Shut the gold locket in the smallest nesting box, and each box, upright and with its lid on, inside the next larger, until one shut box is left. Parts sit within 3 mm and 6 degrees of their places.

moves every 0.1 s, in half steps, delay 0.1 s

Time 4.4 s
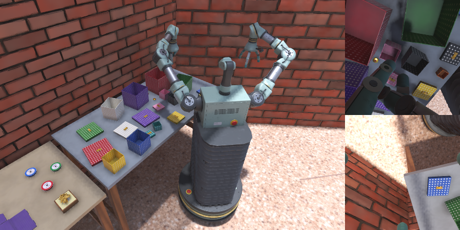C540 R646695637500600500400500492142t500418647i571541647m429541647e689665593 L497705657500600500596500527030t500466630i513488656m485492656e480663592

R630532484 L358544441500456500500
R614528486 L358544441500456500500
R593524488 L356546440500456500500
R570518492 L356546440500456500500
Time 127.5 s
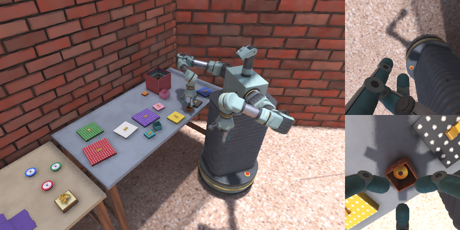C540 R532764595498600500594502466036t500474632i523512633m478513632e519704664 L565713455500600500413500549032t500466630i516486657m485493655e630679446

Ri500501500
R501496501
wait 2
R499498504500510500500t500494501i507504503m493504503
R496498507499524499500t500491504i509505505m491505505
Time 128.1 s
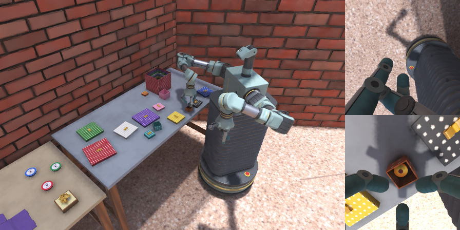C540 R532762595498600500594502466037t500473633i523513633m477513633e519703664 L565713455500600500413500549032t500466630i516486657m485493655e630679446

R493496510499542499500e503506511
R491496513499554499500e505504515
R489496515499556499500
R491496513499550499500
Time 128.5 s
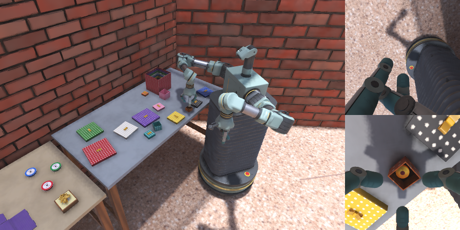C540 R531762596499600500586501448055t500465637i531518637m469518638e520703666 L565713455500600500413500549032t500466630i516486657m485493655e630679446

R493496510499538499500
R496498507500526500500
R499498504500514500500t500499501
hold
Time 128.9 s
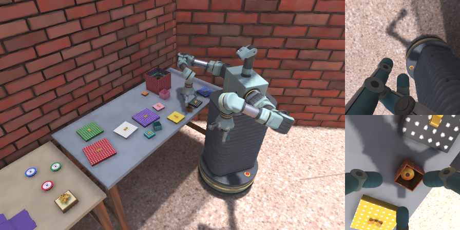C540 R529762598500600500570500428056t500464637i531518638m469518638e521704668 L565713455500600500413500549032t500466630i516486657m485493655e630679446

hold
hold
Rt500505505i494496503m506496503
hold
Ri495497503m505497503
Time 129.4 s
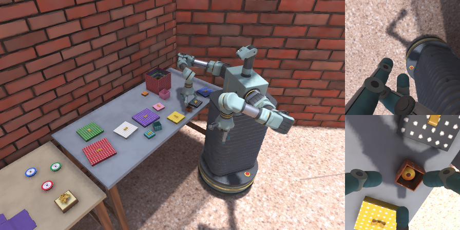C540 R529762598500600500568500427055t500464639i531518638m469518638e521705668 L565713455500600500413500549032t500466630i516486657m485493655e630679446

Rt500501502i500500503m500500503
Rt500499501i502501503m498502503
Rt500498501i503502503m497502503
Rt500496502i504502503m496502503
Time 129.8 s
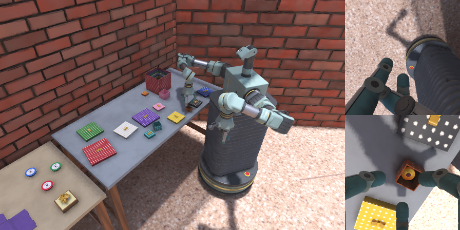C540 R529762598500600500568500427048t500468644i528516643m472516643e521705668 L565713455500600500413500549032t500466630i516486657m485493655e630679446

Rt500495503i504502503m496502503
Ri503502502
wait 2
R501514501
R501532501
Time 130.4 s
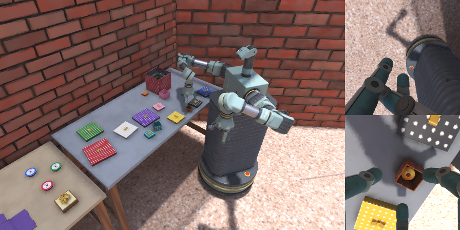C540 R529762598500600500568500427059t500462647i532519646m467519647e521705668 L565713455500600500413500549032t500466630i516486657m485493655e630679446

R501546501
R501546501
R503538503
R501528501
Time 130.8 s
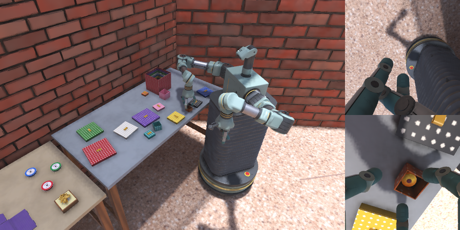C540 R529768598500600500568500427059t500462647i532519646m467519647e520709668 L565713455500600500413500549032t500466630i516486657m485493655e630679446

hold
R500506503
hold
hold
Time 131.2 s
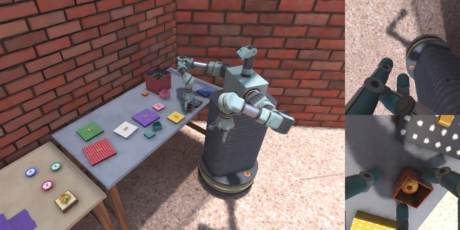C540 R529772598500600500568500427059t500462647i532519646m467519647e520711668 L565713455500600500413500549032t500466630i516486657m485493655e630679446

hold
Ri495497501m505497501
hold
Ri495497500m505497500
Ri495497500m505497500
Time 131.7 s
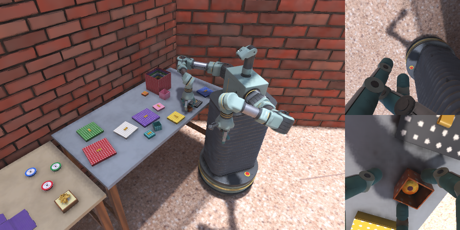C540 R529772598500600500568500427055t500462647i530517647m470517647e520711668 L565713455500600500413500549032t500466630i516486657m485493655e630679446

hold
Rm503498500
Ri495498499m505498498
Ri493498498m506499498
Ri493498498m507499498
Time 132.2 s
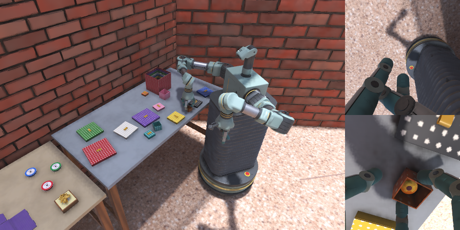C540 R529772598500600500568500427049t500462647i527515647m473514647e520711668 L565713455500600500413500549032t500466630i516486657m485493655e630679446

Ri492499498m508500498
Ri491499498m509500498
Ri491499497m510500497
hold
